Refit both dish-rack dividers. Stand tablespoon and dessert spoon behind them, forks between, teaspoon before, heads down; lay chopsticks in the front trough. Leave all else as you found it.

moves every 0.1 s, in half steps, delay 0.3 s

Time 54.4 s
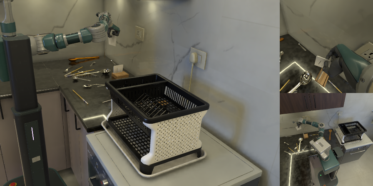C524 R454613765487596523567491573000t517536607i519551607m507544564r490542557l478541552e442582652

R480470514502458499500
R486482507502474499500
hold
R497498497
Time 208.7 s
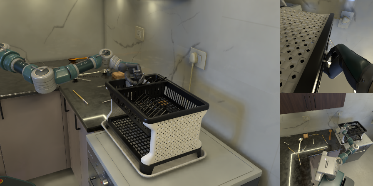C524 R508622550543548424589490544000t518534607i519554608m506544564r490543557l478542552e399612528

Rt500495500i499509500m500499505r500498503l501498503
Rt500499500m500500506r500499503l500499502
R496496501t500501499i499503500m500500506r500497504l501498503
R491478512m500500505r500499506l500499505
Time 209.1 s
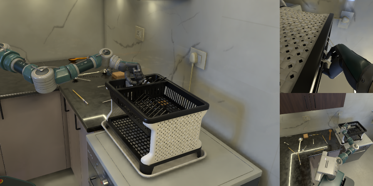C524 R508621551543548424589490544007t518530607i519559608m506544565r490542558l478541552e399612529

R484460525t499499500i499501500
R480446538504502501500t500499500e518498525
R481444545510510502500t500499500i500501500e529490540
R490458557523524508500
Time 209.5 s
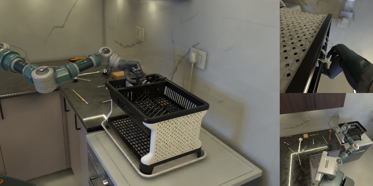C524 R507618552543549424589490544009t518530606i518564608m506543573r490540564l479539557e399611529

R498478565536536513500l501500501
R503496569544542513500
R504510567545542509500
R501516564546542505500
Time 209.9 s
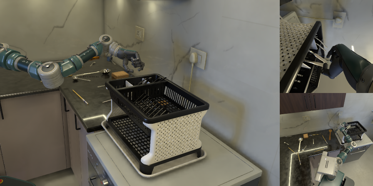C524 R504609562531559426594489531011t518529606i518565608m506543574r490540565l478539559e405609537

R499518562547542501500
R497518561546542497500
R498520559547542495500
R496520559546542491500
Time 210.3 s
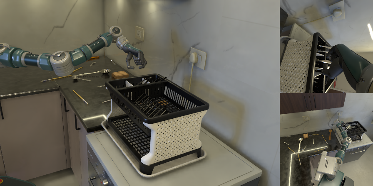C524 R504613578506583445600491497011t518529606i518565608m506543574r490540566l479539560e413600555

R496520559545544486500
R493522560544544482500
R493530560542542480500
R491546562541542475500
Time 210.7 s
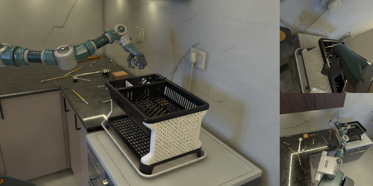C524 R503618592497597476593493463011t518529606i518565608m506543574r490540566l479539560e415596565

R491564560540542473500
R491588553533538475500
R492608549527534476500
R493616546525532475500
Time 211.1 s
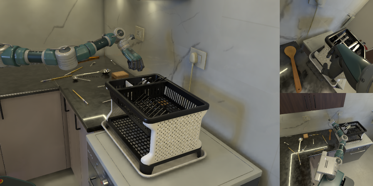C524 R503627607511599505575495434011t518529606i518565608m506543574r490540566l479539560e415597567

R491616545523532475500
R491616545521530474500
R491612543516528475500e504520567
R493590535514524479500
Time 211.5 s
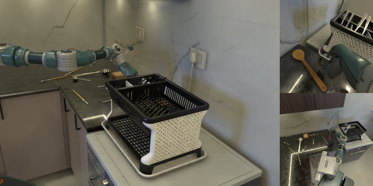C524 R503650618532593519556498417011t518529606i518565608m506543574r490540566l479539560e415600568

R494560525510518484500
R494532509506510491500
hold
R497496497
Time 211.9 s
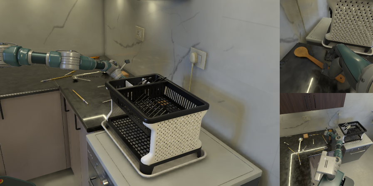C524 R502672628551583521539499408011t518529606i518565608m506543574r490540566l479539560e416605579

hold
hold
hold
hold
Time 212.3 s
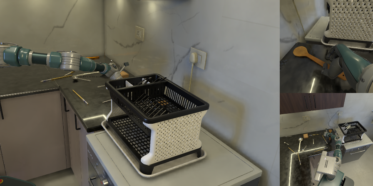C524 R502675628554581522537500407011t518529606i518565608m506543574r490540566l479539560e415607582

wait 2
B500499502
B501496509
B502492518
R498498500 B504488528
B505484537
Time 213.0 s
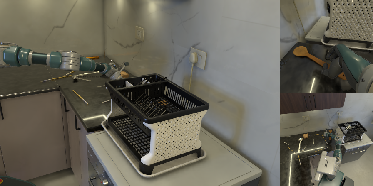C524 R502675629554581522537500407011t518529606i518565608m506543574r490540566l479539560e416607583

B506480545
B507477553
B509475560
B510473566
